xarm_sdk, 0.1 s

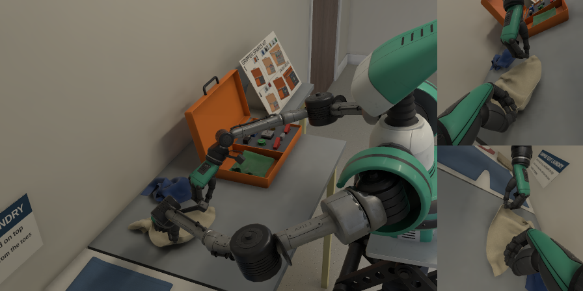R 607 -16 846, 0 1 -100, 46 89 1, 0, tips 16 45 122, 23 55 124, 6 53 124, -10 42 57, -22 41 52. L 617 178 844, 0 -2 -100, -61 79 -1, 0, tips 16 -41 122, 23 -55 124, 6 -55 124, -10 -43 56, -22 -42 51. Base. Camera -39 1122 1838, 39 -76 -51, -90 -42 -6
right.set_servo_cartesian([607.0, -15.7, 846.2, 179.6, -0.1, 152.8])
right.set_gripper_position(0)
right.move_thumb(15.6, 44.7, 122.0)
right.move_index(22.8, 54.7, 124.2)
right.move_middle(6.2, 53.0, 123.9)
right.move_ring(-10.0, 42.3, 57.3)
right.move_little(-21.6, 40.8, 52.4)
left.set_servo_cartesian([617.3, 178.0, 844.2, -179.2, -0.4, -142.3])
left.set_gripper_position(0)
left.move_thumb(16.3, -41.2, 122.3)
left.move_index(23.5, -54.8, 124.3)
left.move_middle(5.6, -55.2, 123.7)
left.move_ring(-10.3, -42.5, 56.0)
left.move_little(-21.8, -41.8, 50.6)
base.move(0.0, 0.0, 0.0)

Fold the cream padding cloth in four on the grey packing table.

right.set_servo_cartesian([608.2, -16.5, 850.1, 179.5, -0.3, 151.1])
right.move_thumb(14.7, 42.5, 124.5)
right.move_index(23.7, 53.4, 125.1)
right.move_middle(6.2, 50.8, 125.4)
right.move_ring(-10.1, 40.2, 65.7)
right.move_little(-20.8, 39.5, 59.1)
left.set_servo_cartesian([617.1, 177.1, 848.4, -179.3, -0.6, -142.2])
left.set_gripper_position(2)
left.move_thumb(16.4, -48.3, 120.0)
left.move_index(22.5, -50.1, 122.5)
left.move_middle(5.5, -52.0, 122.2)
left.move_ring(-10.1, -42.1, 56.1)
left.move_little(-21.4, -41.8, 50.5)
base.move(0.1, 0.2, 0.0)
